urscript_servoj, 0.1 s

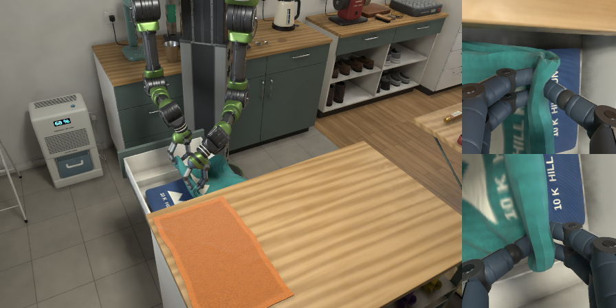R joints -34 0 104 22 -91 84, 450 28 802, 41 -9 -91, 54 -78 32, 5, tips 0 -10 142, 12 12 145, -12 12 145. L joints 0 0 97 44 -52 107, 596 152 802, 43 -7 -90, 54 -78 31, 4, tips 0 11 142, 12 -11 144, -12 -10 143. Torso joints 612. Base. Camera 1693 548 1901, -77 -17 -62, -23 97 2
servoj([-0.5963, 0.0086, 1.8166, 0.3851, -1.5914, 1.4715]) # right
rq_move(246) # right
set_thumb([0.000, -0.010, 0.142]) # right
set_index([0.012, 0.012, 0.145]) # right
set_middle([-0.012, 0.012, 0.145]) # right
servoj([0.0022, -0.0041, 1.6960, 0.7741, -0.9154, 1.8739]) # left
rq_move(248) # left
set_thumb([0.000, 0.011, 0.142]) # left
set_index([0.012, -0.011, 0.144]) # left
set_middle([-0.012, -0.010, 0.143]) # left
set_torso([0.612])
set_base([0.000, 0.000, 0.0000])

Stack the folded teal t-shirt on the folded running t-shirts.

servoj([-0.5459, 0.0115, 1.7557, 0.4028, -1.5645, 1.4035]) # right
rq_move(255) # right
set_thumb([0.000, 0.013, 0.128]) # right
set_index([0.012, -0.008, 0.135]) # right
set_middle([-0.012, -0.009, 0.135]) # right
servoj([-0.0355, 0.0270, 1.6034, 0.7773, -0.8450, 1.8510]) # left
rq_move(255) # left
set_thumb([0.000, -0.013, 0.128]) # left
set_index([0.012, 0.008, 0.135]) # left
set_middle([-0.012, 0.008, 0.135]) # left
set_base([0.000, 0.000, -0.0001])
